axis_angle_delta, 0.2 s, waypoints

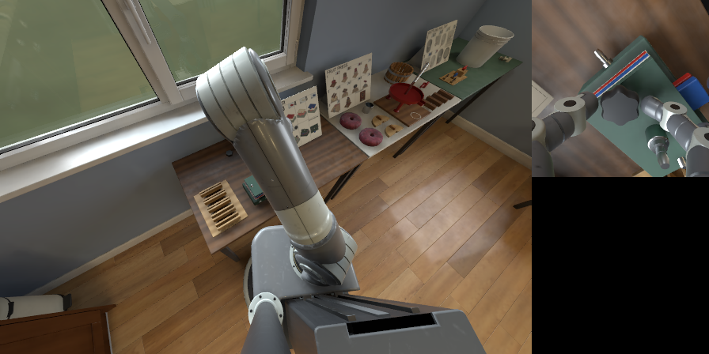R 480 57 862, 0 0 -100, -96 29 0, 44, tips 0 -35 176, 30 95 176, 0 32 178, -30 98 176. Base. Camera 7 150 1605, 51 -5 -86, -9 -100 0

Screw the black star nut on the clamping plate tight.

position: 0.0 0.0 0.0; rotation: -0.09 0.00 1.00 0.1; gripper: 4.6; thumb: 0.0 -0.1 0.0; index: 0.0 1.7 -0.9; middle: 0.0 0.1 0.0; ring: 0.0 1.6 -1.0
base: 0.0 0.0 0.0
